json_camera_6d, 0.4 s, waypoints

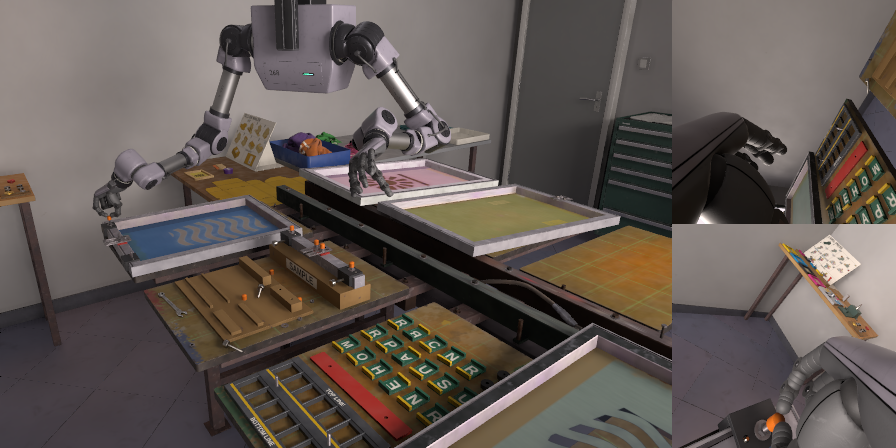R -747 -23 1729, -3 91 40, -93 -17 31, 2, tips 16 34 108, 22 55 110, 5 45 63, -12 42 56, -28 40 51. L 89 -78 1256, 29 91 -30, 71 0 70, 96, tips 15 12 123, 26 -105 124, 5 -106 125, -16 -106 122, -40 -102 103. Base. Camera 668, 0 -93 -36
{"right": {"position": [-0.747, -0.023, 1.729], "rotation": [-0.356, 0.369, -0.859, -0.934, -0.170, 0.314], "gripper": 0.002, "thumb": [0.016, 0.034, 0.108], "index": [0.022, 0.055, 0.110], "middle": [0.005, 0.045, 0.063], "ring": [-0.012, 0.042, 0.056], "little": [-0.028, 0.040, 0.051]}, "left": {"position": [0.089, -0.078, 1.256], "rotation": [-0.635, 0.420, 0.649, 0.714, -0.001, 0.700], "gripper": 0.096, "thumb": [0.015, 0.012, 0.123], "index": [0.026, -0.105, 0.124], "middle": [0.005, -0.106, 0.125], "ring": [-0.016, -0.106, 0.122], "little": [-0.040, -0.102, 0.103]}, "base": [0.000, 0.000, 0.000]}

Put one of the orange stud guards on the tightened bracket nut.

{"right": {"position": [-0.747, -0.017, 1.731], "rotation": [-0.348, 0.373, -0.860, -0.937, -0.160, 0.309], "gripper": 0.000, "thumb": [0.017, 0.040, 0.105], "index": [0.022, 0.050, 0.107], "middle": [0.005, 0.044, 0.063], "ring": [-0.012, 0.042, 0.056], "little": [-0.027, 0.040, 0.051]}, "left": {"position": [0.089, -0.078, 1.256], "rotation": [-0.635, 0.420, 0.649, 0.714, -0.001, 0.700], "gripper": 0.096, "thumb": [0.015, 0.012, 0.123], "index": [0.026, -0.105, 0.124], "middle": [0.005, -0.106, 0.125], "ring": [-0.016, -0.106, 0.122], "little": [-0.040, -0.102, 0.103]}, "base": [0.000, 0.000, 0.001]}
